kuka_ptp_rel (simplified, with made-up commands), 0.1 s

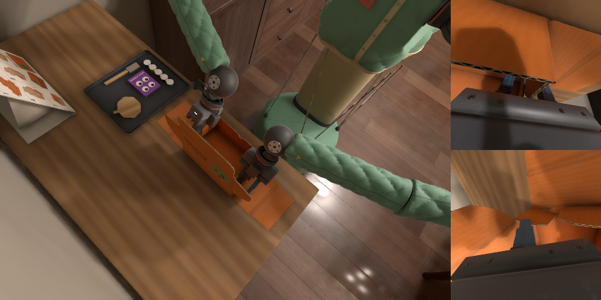R joints 94 45 -112 116 48 -65 -4, 785 -172 87, 55 -2 -84, -84 2 -55, 0. L joints 74 35 -94 111 45 -77 81, 765 50 18, 47 -1 -88, 2 100 0, 39. Torso joints 622. Base. Camera 1078 120 866, -38 -21 -90, -67 74 11

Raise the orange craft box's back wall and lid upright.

R: GRIP(0.3)
L: GRIP(39.7)
